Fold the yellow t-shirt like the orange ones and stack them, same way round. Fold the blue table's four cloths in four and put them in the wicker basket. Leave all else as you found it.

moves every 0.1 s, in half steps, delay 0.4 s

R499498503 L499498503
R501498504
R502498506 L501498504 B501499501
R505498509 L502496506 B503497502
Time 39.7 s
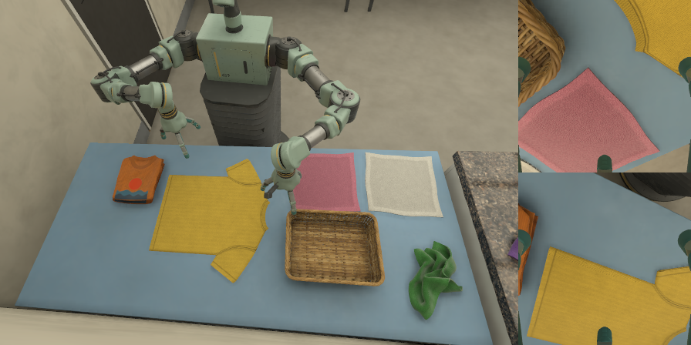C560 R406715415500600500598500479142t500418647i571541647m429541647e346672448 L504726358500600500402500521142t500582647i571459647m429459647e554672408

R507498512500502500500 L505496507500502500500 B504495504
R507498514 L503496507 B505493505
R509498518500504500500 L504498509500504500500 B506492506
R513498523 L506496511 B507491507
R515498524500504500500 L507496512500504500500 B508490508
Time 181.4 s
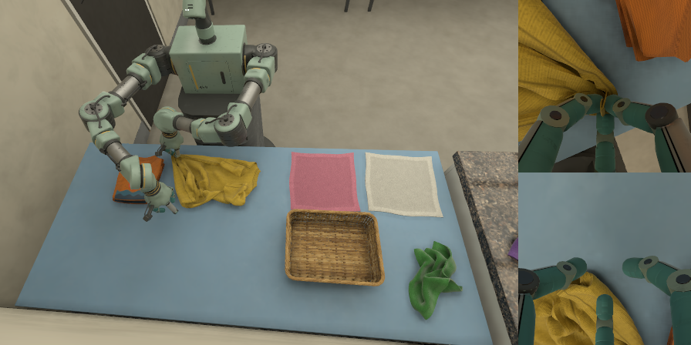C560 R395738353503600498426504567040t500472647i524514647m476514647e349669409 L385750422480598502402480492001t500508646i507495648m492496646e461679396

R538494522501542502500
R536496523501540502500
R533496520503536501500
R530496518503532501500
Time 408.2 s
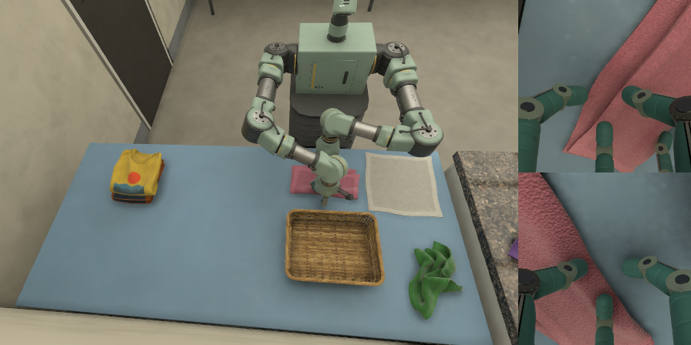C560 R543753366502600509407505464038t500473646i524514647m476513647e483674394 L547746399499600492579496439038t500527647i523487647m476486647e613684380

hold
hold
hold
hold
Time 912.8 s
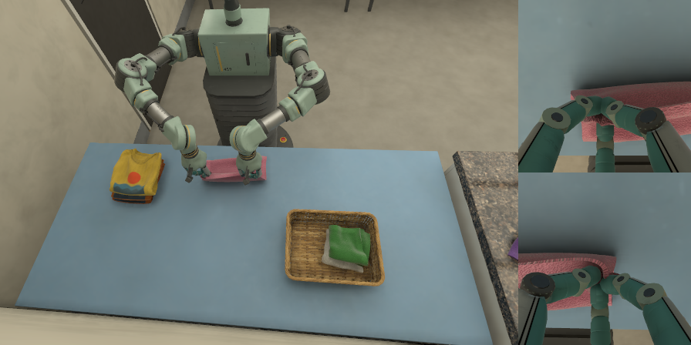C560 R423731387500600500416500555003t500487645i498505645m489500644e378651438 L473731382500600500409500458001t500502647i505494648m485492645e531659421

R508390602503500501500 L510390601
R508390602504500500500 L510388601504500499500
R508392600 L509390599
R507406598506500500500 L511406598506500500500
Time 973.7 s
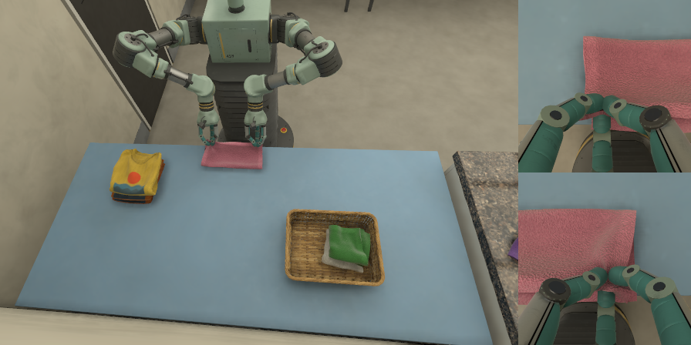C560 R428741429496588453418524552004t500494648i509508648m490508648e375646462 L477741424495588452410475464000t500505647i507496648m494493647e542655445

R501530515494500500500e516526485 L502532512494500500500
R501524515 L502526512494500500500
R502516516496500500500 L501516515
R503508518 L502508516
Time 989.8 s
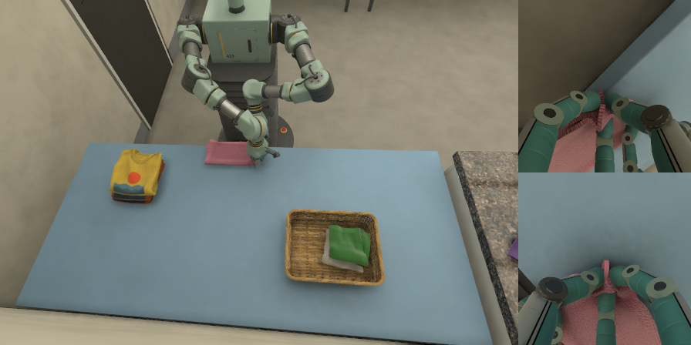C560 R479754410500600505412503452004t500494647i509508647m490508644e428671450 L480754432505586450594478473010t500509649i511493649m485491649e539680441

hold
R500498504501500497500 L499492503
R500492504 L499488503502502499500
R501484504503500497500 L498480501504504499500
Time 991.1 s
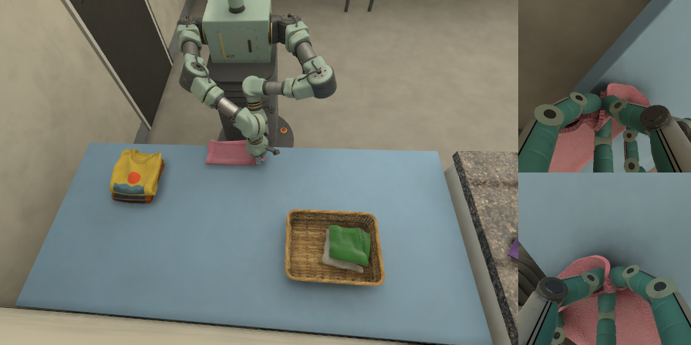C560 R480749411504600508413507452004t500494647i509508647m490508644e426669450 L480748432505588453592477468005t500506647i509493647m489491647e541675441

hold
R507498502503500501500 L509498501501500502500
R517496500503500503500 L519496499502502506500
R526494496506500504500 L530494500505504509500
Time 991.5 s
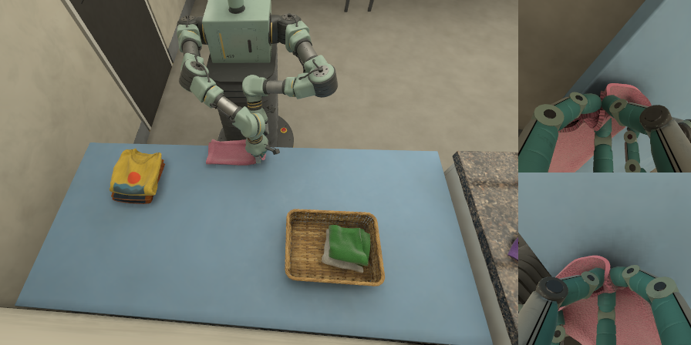C560 R480747411505600509413508452004t500494647i509508647m490508644e426669451 L481747432505589454592478467005t500506647i509493647m489491647e542674442

R531488497506500504500 L533492498506506511500
R525484499507500502500 L527488498509506507500
R515480501506500498500 L516484498510504503500
R499472503504500492500 L501474502509504495500
R486464503499502485500 L488464502508504486500e474460493
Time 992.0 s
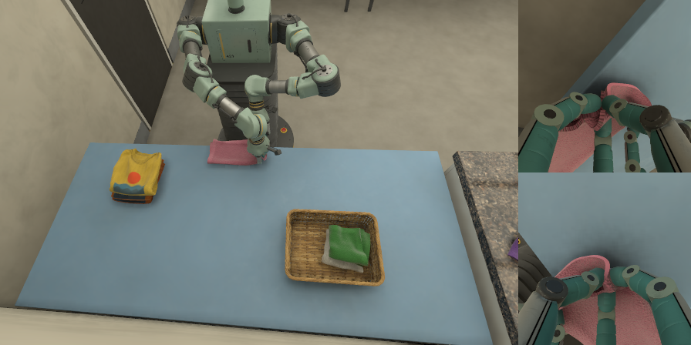C560 R482747410503599510412508452004t500494647i509508647m490508644e431670451 L483747431503589455592480466005t500506647i509493647m489491647e546675443

R474452504497502482500 L475454503507504480500e448444485
R468446506499502479500 L467446504508504476500
R462448508498502477500 L462448506505502474500
R458452507498502477500 L458450507505502474500
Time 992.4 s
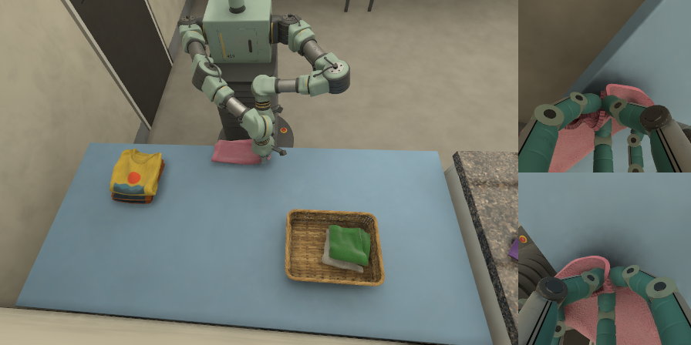C560 R486745410503599514412509453004t500494647i509508647m490508644e436672453 L487745431499591459592484463005t500506647i509493647m489491647e554675446

R448458509497502475500 L450458508503502473500
R439462508499502475500 L439462508501502474500
R431466509499502475500 L431468509499500475500
R426474508500500477500 L426474508499500475500
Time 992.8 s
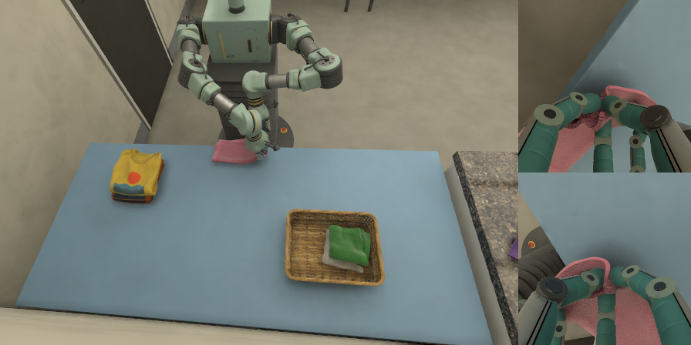C560 R483739410512598513413517453004t500494647i509508647m490508643e424665451 L483739431508592463589477461005t500506647i509493647m489491647e544665444

R429482510499500479500 L429484510498500477500
R433492508499500481500 L433492508499500481500
R439498508499502485500 L439498508498498484500
R443502507500502487500 L445502506500498487500
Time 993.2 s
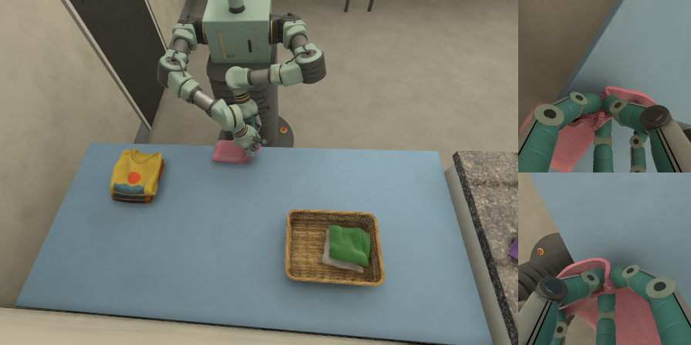C560 R474732411527596511416529454004t500494647i509508647m491508643e406662450 L474732432522591464584463459005t500506647i509493647m489492647e527658442

R449504506498502490500 L449504506498498490500
R452506508500500489500 L453506507498498490500
R460508507499500492500 L460508507
R466508506499500492500 L466508506499500492500
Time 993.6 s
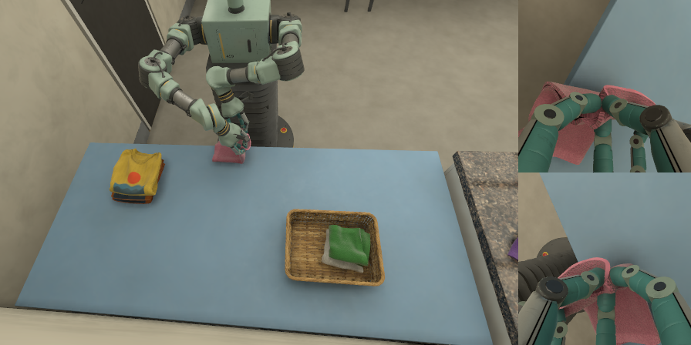C560 R463730412537592510420538454004t500494647i509508647m491508643e390663452 L464730433533587463579454460004t500506647i509493647m490492647e509654443

R478504504
L491502504499500498500
hold
R503498501
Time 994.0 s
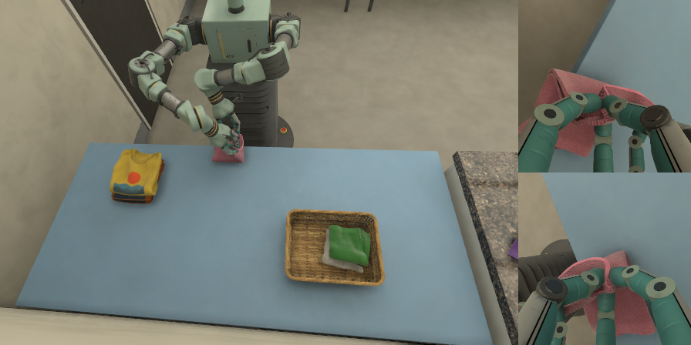C560 R455731413543590510422542454003t500494647i509508647m491507643e380665455 L456731434538585463577449461004t500506647i509493647m490492647e497655444

hold
hold
hold
R499498503 L503500503
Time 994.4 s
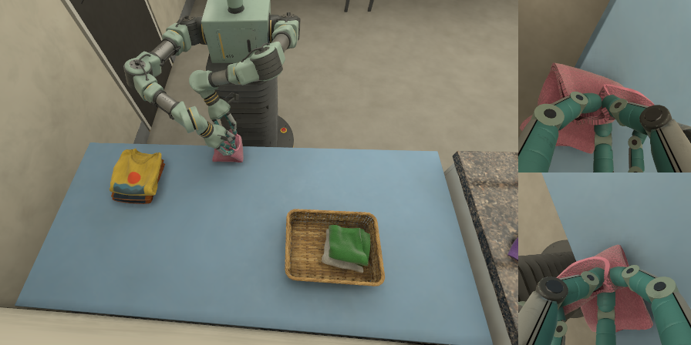C560 R452732413545589509423544454003t500494647i509508647m491507643e376667456 L453732434540584463576447462004t500506647i509493647m490492647e494656445

R496498506 L506502504
R492498507 L506506504
R488498509 L508508505
R488498509 L508510505
R486498509 L510510505
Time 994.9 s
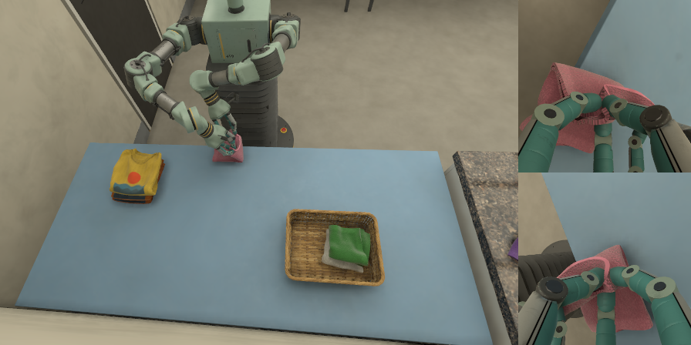C560 R452732413545589509423544454003t500494647i509508647m491507643e376667456 L453732434540584463576447462004t500506647i509493647m490492647e494656445

R488498509 L508510505
R489498506 L508508504
L506506504
hold
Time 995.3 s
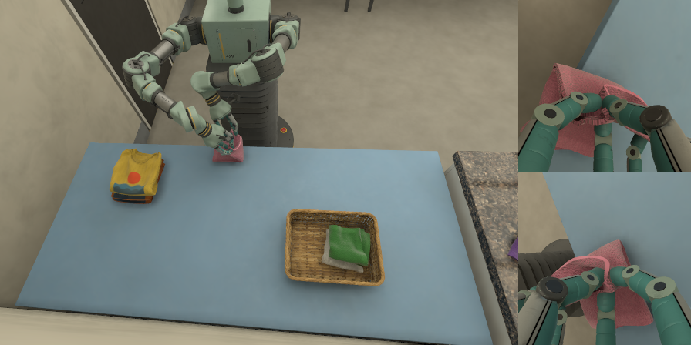C560 R450732414545589509423544454003t500494647i509507647m491507643e374667457 L454734434540584463576447462004t500506647i509493647m490492647e494657445

L504500505502500499500
R501496502
hold
L503498503
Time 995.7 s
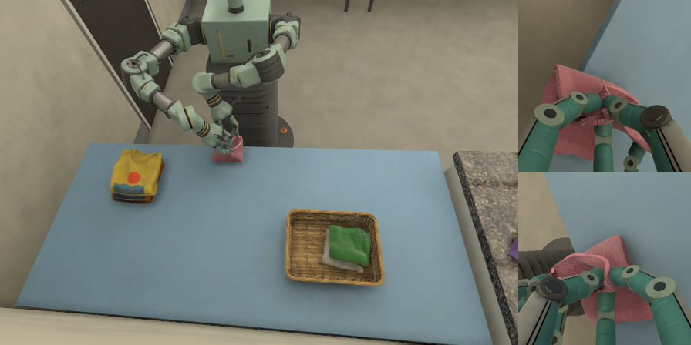C560 R449733415545589509423544454003t500494647i509507647m491507643e372667457 L455735434540584462576447462004t500506647i509494647m490492647e495658444

hold
R503496501502500499500 L504502505
R504500505 L507504506
R505504509 L508510510498500501500
R506506511 L511514511
R507508512502498499500 L511516511498500501500
R509508514 L512518510498500501500
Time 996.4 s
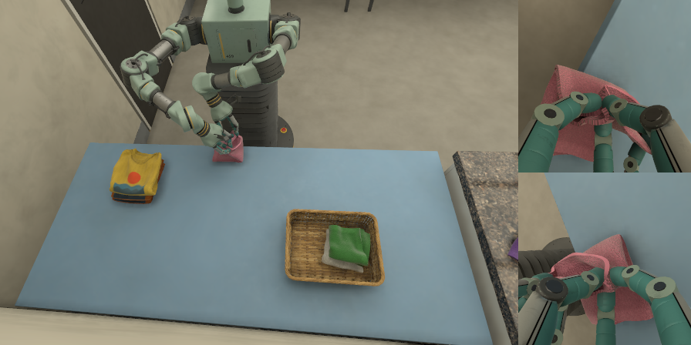C560 R449733415545589509423544454003t500494647i509507647m491507643e372667457 L455735434540584463576447461004t500506647i509493647m490492647e495658444

R509508512 L511516511
R509508512503500501500 L511514511497500499500
L508510510
hold
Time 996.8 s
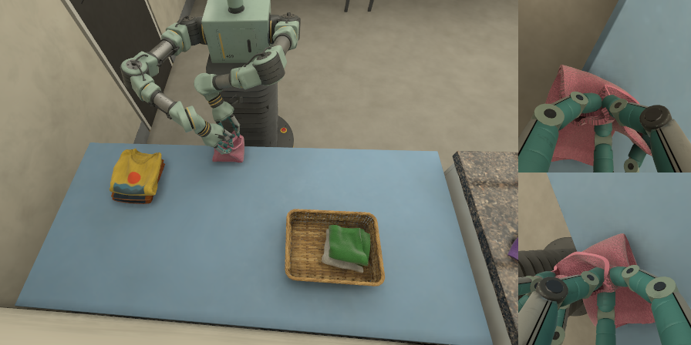C560 R449734416545589510423545454003t500494647i509507647m491507643e372668457 L456738435539584462576447462004t500506647i509493647m490492647e495659444

hold
hold
hold
R499500503 L497500503
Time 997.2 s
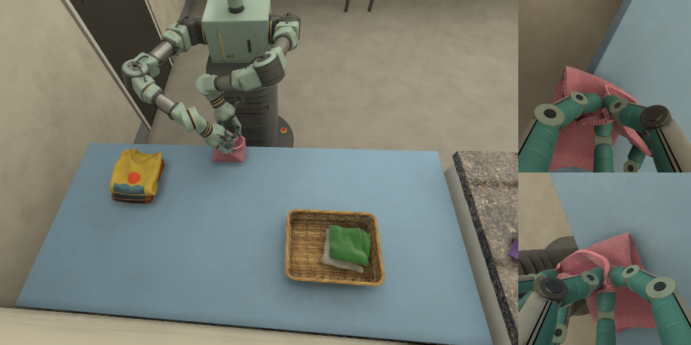C560 R450736418545589511423545455003t500494647i509507647m491507643e372669457 L457740436539583460576446463004t500506647i509493647m490492647e495661443

R495504504499500498500 L489502506
R489508504 L479504508
R483512506 L472506511
R481518505499500498500e487510505 L467508510499500498500
R479522508499500498500 L465510509
R481526507 L465514509
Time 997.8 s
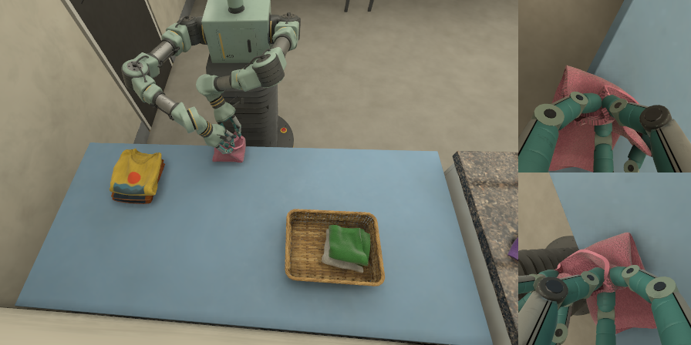C560 R450736418545589512423545455003t500494647i509507647m491507643e372669457 L456740437540583460575446463004t500506647i509493647m490492647e494661444

R482528509 L467516508
R483530506 L471520509
R485528506 L473520508
R487524505 L479520506
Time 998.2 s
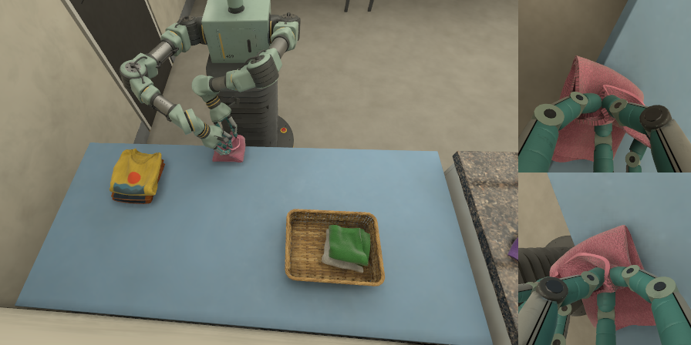C560 R447739419546588511424546455003t500494647i509507647m491507643e369670458 L451742438540583460575445463004t500506647i509493647m490492647e489663445

R491520505 L483516506498500501500
R493514505 L489510504
L495504504
hold
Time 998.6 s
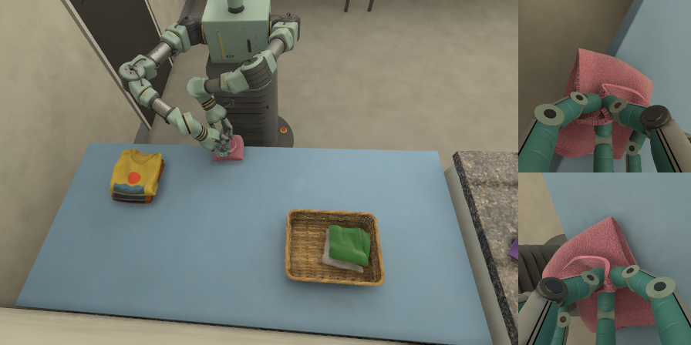C560 R444744419547588511424546455003t500494647i509508647m491507643e367673459 L446745439541582460575445463004t500506647i509493647m490492647e483666446

hold
hold
hold
R503496503 L503498501
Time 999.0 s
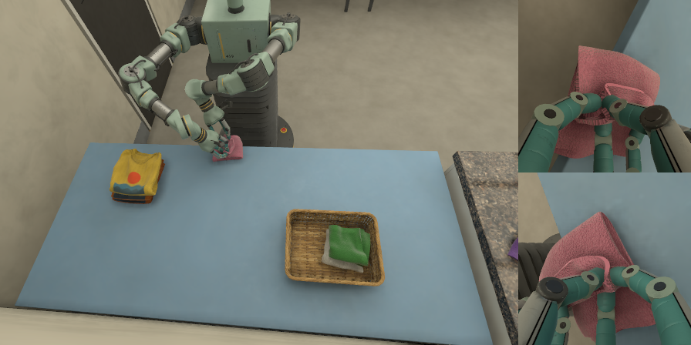C560 R443747420547588511424546455003t500494647i509508647m491507643e366675460 L444747440541582460575445463004t500506647i509493647m490492647e481668447

R507496502 L504498500
hold
R506498500 L505498502
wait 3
R499500503499500498500 L499500503501500497500
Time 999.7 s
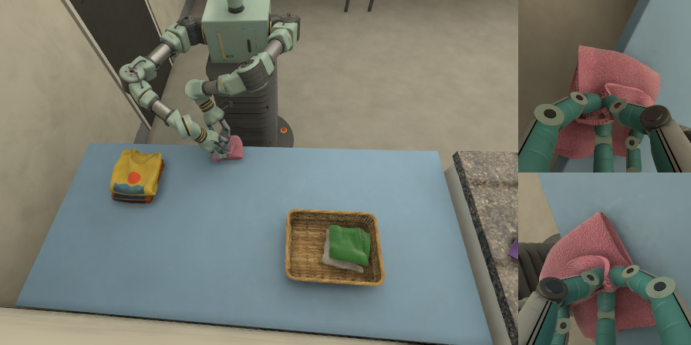C560 R443747420547588511424546455003t500494647i509508647m491507643e366675459 L444748440541582460575445463004t500506647i509493647m490492647e481668447

R495502504499500496500 L496502501500498496500
R491506504499500492500 L493504503502498493500
R487508505499500492500 L488506502501498491500
R486510503498502490500 L488506502501498491500
R488508502498502490500 L488506502500498489500
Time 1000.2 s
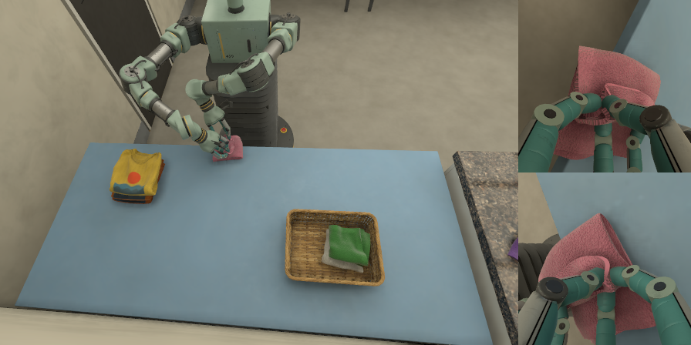C560 R443747419547588511424546455003t500494647i509508647m491507643e366675459 L444748440541582460575445463004t500506647i509493647m490492647e481668447

R489508500498502488500 L491504499500498489500
R492508496498500490500 L493504494500498489500
R493506486498500490500 L493504481501498491500
R492504473499500492500 L491504471502498493500
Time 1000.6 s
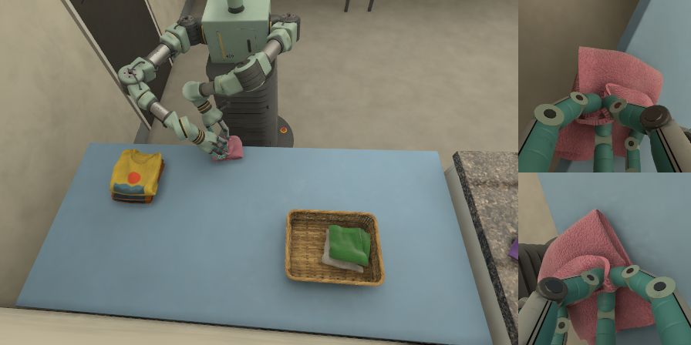C560 R441749420550586510426549454003t500494647i509507647m491507643e363678461 L442749440545580461573442464004t500506647i509493648m490492647e477669449

R493502464500500494500 L492502462502498493500
R493502458500500494500 L493500460502498495500
R493500460 L493500460
R494500462 L494502462501500497500
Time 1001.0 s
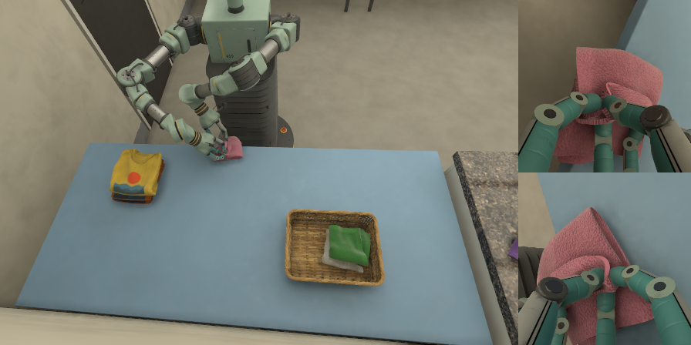C560 R439750419555583509428553454003t500494647i509507647m491507643e360681463 L441750439550578462570438465004t500506647i509493648m490492647e472670451

R496498465499502498500 L497502463501500497500
R496498467 L498502467
R499498468 L499500468
R500498472499500498500 L500502472502500499500
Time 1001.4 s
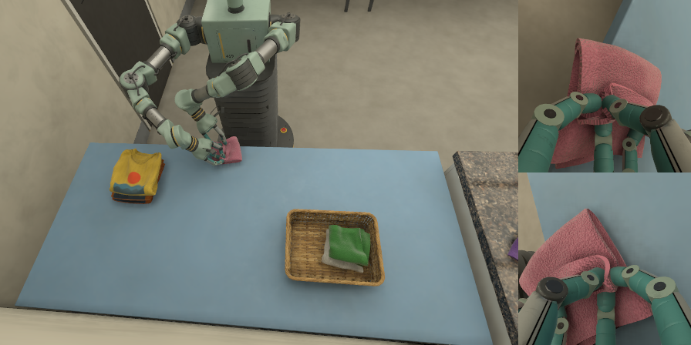C560 R438751413559581509431556454003t500494647i509507647m491507643e362684461 L439750433553576463568436465004t500506647i509493648m490492647e470671452

R502498476 L499502475
R499498481 L501502480
R501498487 L501500487500500500500
L502500495
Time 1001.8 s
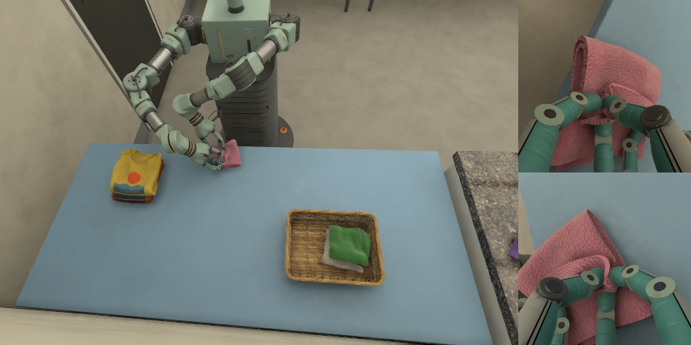C560 R437751407559580509431556455003t500494647i509507647m491507643e365685460 L438750427554576464567435464004t500506647i509493648m490493647e469672453

hold
hold
hold
R501492502498498501500 L501494502499500503500
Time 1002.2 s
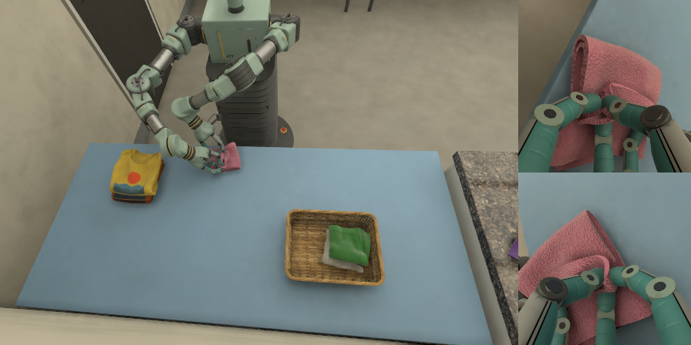C560 R437751404560580509431557455003t500494647i509507647m491507643e368686458 L438750423555576465567435464004t500506647i509493648m490493647e468673453

R501484502 L499486503500500504500
R499476503497496503500 L496478501499500509500
R499474503495494504500 L493474503500500511500
R495474504496492506500 L490476502499498513500
R495478504493492505500 L485478501499498513500
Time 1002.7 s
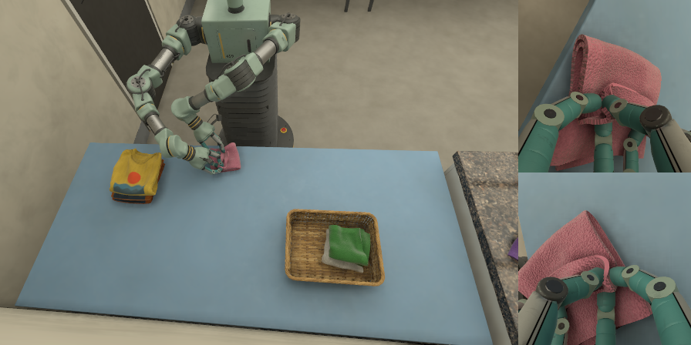C560 R437750403560580509431557454003t500494647i509507647m491507643e369686458 L438750423554576465567435464004t500506647i509493648m490493647e468673453

R491484504493490505500 L479484501497496516500
R488492502493490505500 L473490502497498516500
R484498502494488507500 L468496501497496516500
R483500500494488507500 L466502500499496515500
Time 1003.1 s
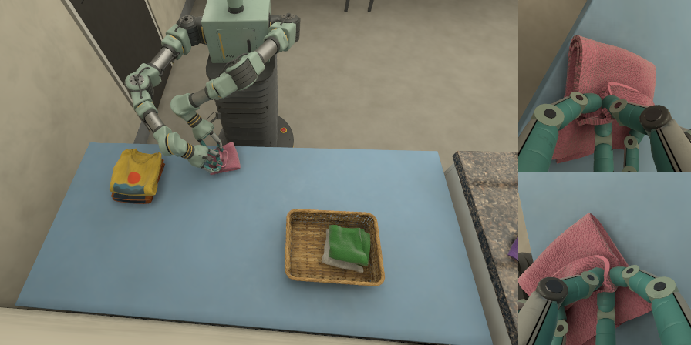C560 R436747403558581509432555451003t500494647i509508647m491507643e368684458 L436747423551578464570438465004t500506647i509493648m490492647e470671452

R484506502495490504500 L468506501499496513500
R485508501494492502500 L473512502498496511500
R488512502496494500500 L481514501497496510500
R490512502 L485514501499498509500
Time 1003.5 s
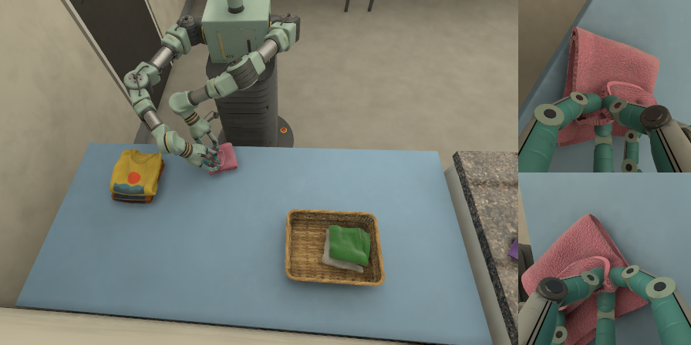C560 R434746403556583509433551446003t500494647i508508647m491507643e368682458 L432746423545582464576444467004t500506647i509493648m490492647e471670452

R494510502 L492510501
R499504503
hold
hold
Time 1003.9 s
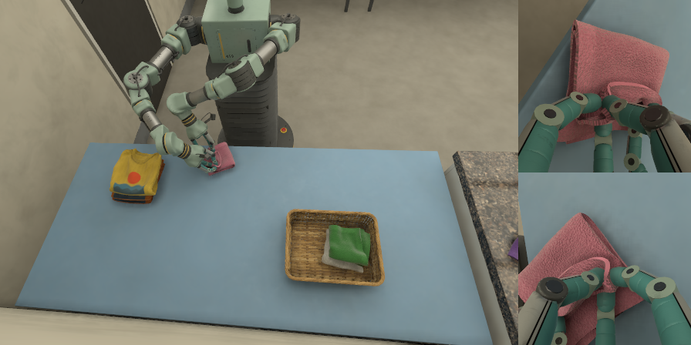C560 R431748403554584510435548441003t500494647i508508647m491507643e368682458 L427748423540585465580449469004t500506647i509493648m490492647e469673452

hold
Rt500528479i467478468m527483477 L501496504t500471478i465522467m533521469
Rt500510491i483487485m513491491 Lt500489490i482512484m517512485
R503496501499498503500t500488498i505500497m494502501 Lt500512498i504499497m496500497
R504494500t500481500i514506500m487506504 L504494505499500503500t500519500i513494499m488494500
Rt500481501i516508501m485509505 L504494505t500520500i514491500m487492501
R504492500501500502500t500487501i513508502m488508504 L503492503t500515501i513492502m488492502
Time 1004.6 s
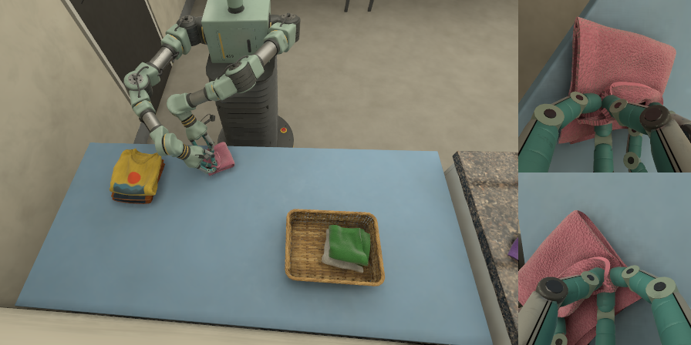C560 R430749403554584510436548440003t500494647i508508647m491507643e367683459 L426749422538585465581451469004t500506647i509493648m490492647e469674452

R503492501501500502500t500497500i505503500m496503501 L501492504500500504500t500504500i507495501m495497501
R502492499501500504500 Li504497501m499500500
R500492500500500504500i498499500m503498499 L500492504t500497500m502501500
R501490497t500507498i491495497m511494496 L499492503500500504500
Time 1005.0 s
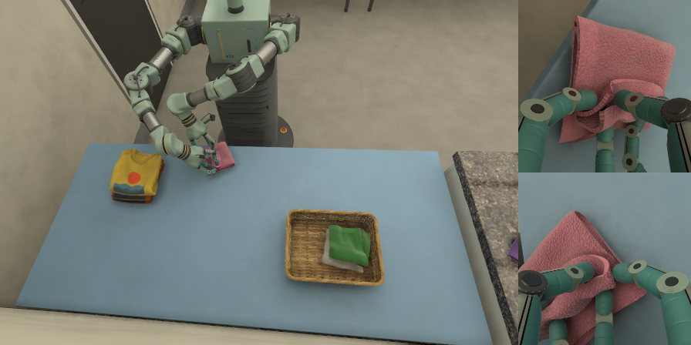C560 R430749403553584510436547440028t500477646i518511646m481511646e368683458 L426749423538586465582451469027t500523646i518490645m481489646e470674452

R499490496500500506500t500512495i484491493m517490492 L497490503500500506500e509508495
R496490495501498508500t500512496i485491493m515491493 L494490502502500510500i500499501
R492490495500498511500t500505499i493496498m506496498 L492490501502502512500
R489490493500498511500t500499501i501501502m499501502 L491490499501502515500i499501500
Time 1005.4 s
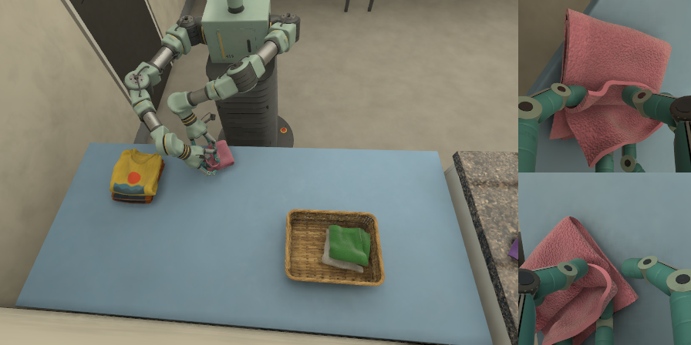C560 R431748402552585510435547440037t500473646i523513646m477514647e369682458 L426748423536586465583453469039t500527646i524486646m476486647e471673452

R487486494500500513500t500497502i504502503m497502503 L489486500501504515500i498501499
R486480492501500515500t500497502i504502503m497502503 L488482502502502516500
R487472494501500519500i504502503m496502503 L488474502501502519500
R489466493501498519500t500498501 L491466504501502519500i499501500
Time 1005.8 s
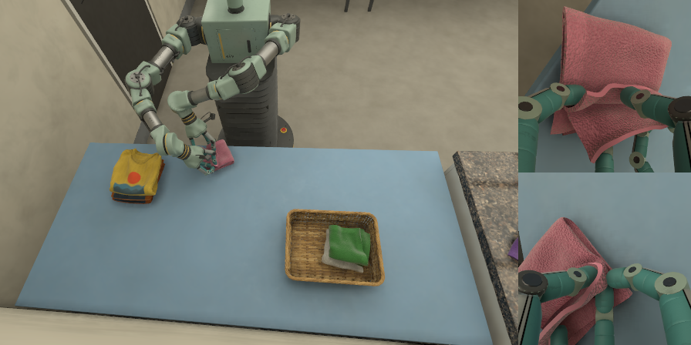C560 R430747401548587511434544440007t500485642i509505641m491505641e371680457 L424747423532588465584457469038t500526646i525485647m478487647e472674450

R492458495501498521500t500499501 L497460503503504518500
R492458495501498521500t500495501i506504501m493504501 L506456504504504518500
R497454497501498521500t500493501i508505501m491505501 L517456506504502518500
R497454497501498521500 L524454508504502516500
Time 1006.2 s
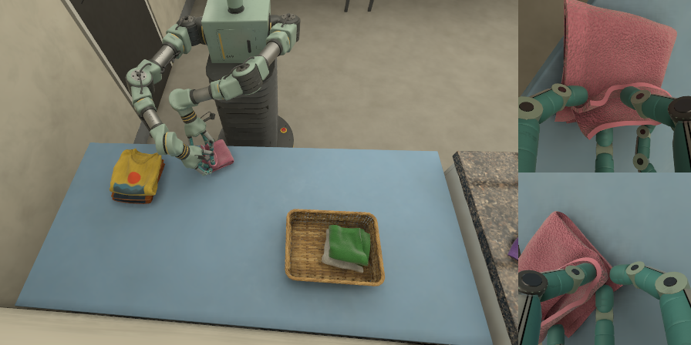C560 R427745400542590511431540440016t500481645i513507644m488507644e373677456 L422745423524591466587464467036t500526646i523486646m478487647e476673449

R497454499501498519500 L531454510506502515500
R497454499502498516500 L534454511505502513500
R497460499501500515500 L536458510504502511500
R500464500500500513500 L531464510504502509500
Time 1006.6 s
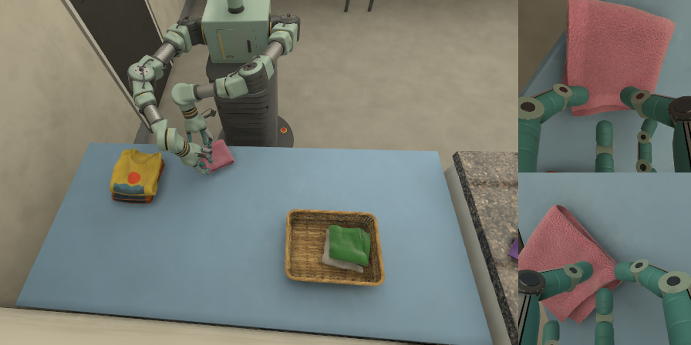C560 R425739398532594512427532439027t500477646i518511646m482510646e378670455 L421739423514593467590474465036t500526646i523487646m478487647e482670446

R501476502 L524476506
R501484502 L513486506
R501492504501500502500
hold
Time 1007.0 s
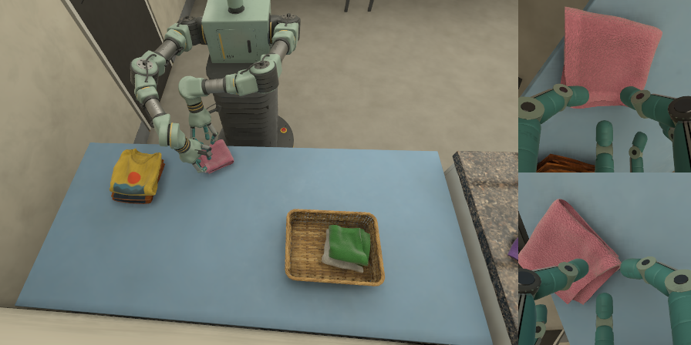C560 R424732398522597513425526439036t500474646i523513646m478513646e383664454 L426732425507595469591482464036t500526646i523487646m478487647e492667443

R501498504
hold
R496494506499502503500 L504498500501500502500t500509500i508495500m492496500
R488486507497510503500 L510498498503502503500
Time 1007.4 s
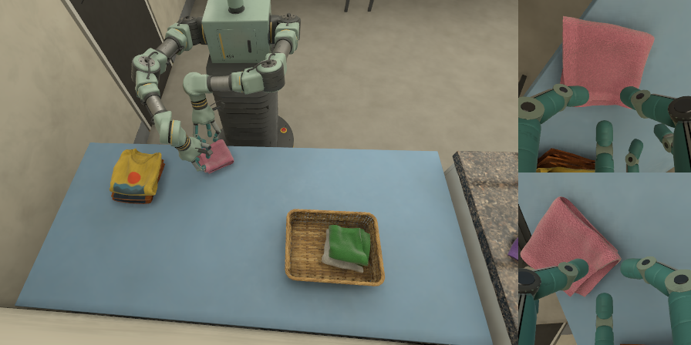C560 R424729397519597514424523439036t500474646i523513646m477513646e384662454 L429729425504595470591484463036t500526646i523487646m478487647e496666442

R474476512496518506500 L516500498506504504500m493496500
R464468518496526506500 L520500497508506504500
R456460525495530508500e453460528 L526504495508508505500
R448456532493536509500 L528506494511508507500
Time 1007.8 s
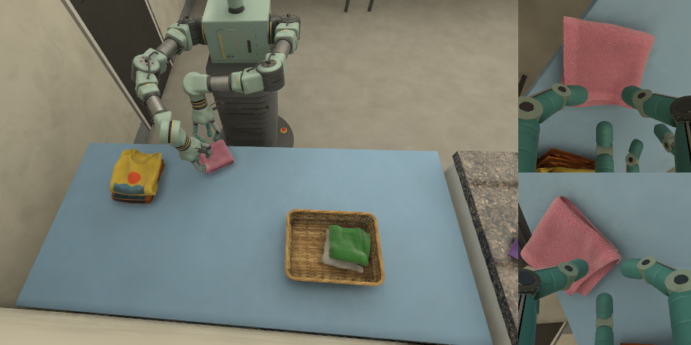C560 R423729398518597514424523439036t500474646i523513646m477513646e385662454 L429729425504595470591485463043t500530646i526485646m475485647e496666442

R445452540493540511500 L532510494511510507500
R442450545492542512500 L534512494512510508500
R441450552492544512500 L536516493514510508500
R439450559492544512500 L535518491514510508500
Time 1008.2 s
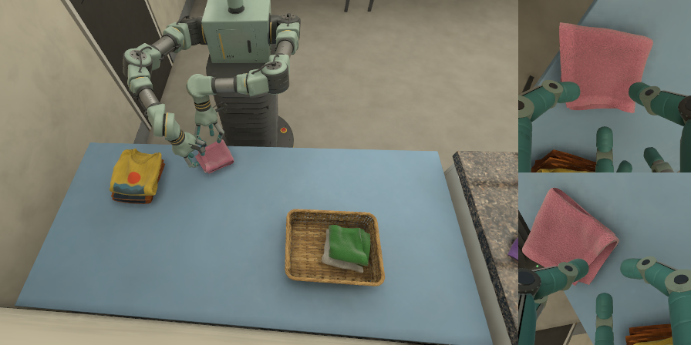C560 R418725400516598509416519450036t500474646i523513646m477513646e378658457 L432730425501597474590488459054t500535646i530482646m470483647e500667441

R441452569492544512500 L533522492514510508500
R443452581493542511500 L533524490514510508500
R448456590493540511500 L529528493512510508500
R455460596493538511500 L529530493511510507500
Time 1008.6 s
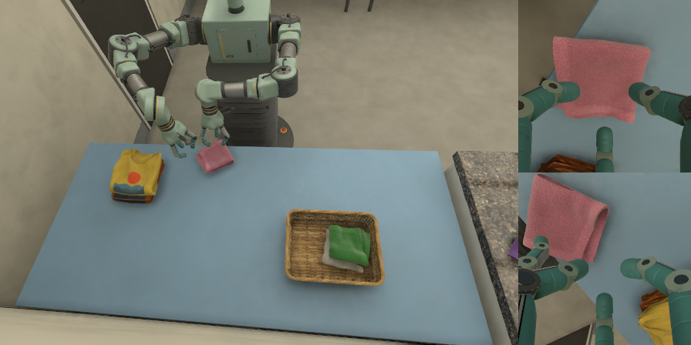C560 R408717406511599501405511470036t500474646i523513646m477513646e367649465 L436732423496598481588495454054t500535646i530482646m470482647e508670439

R462464591495534510500 L526528495508508505500
R469470582496528508500 L521526494508508505500
R478478562498522505500 L518518496
R489486538 L510512498
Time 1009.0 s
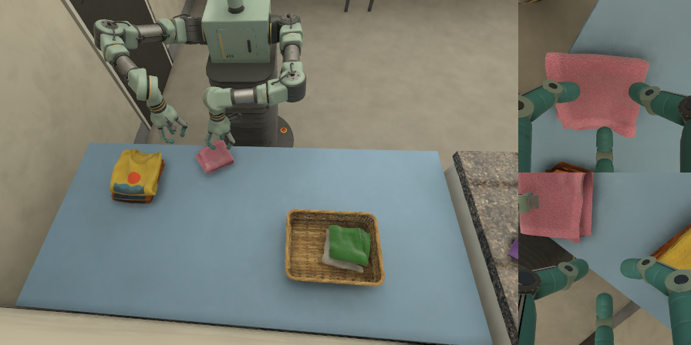C560 R398710419505600495400505492036t500474646i523513646m477513646e356642477 L441737422491599489586502449054t500535646i530482646m470482647e515675438

hold
hold
hold
hold
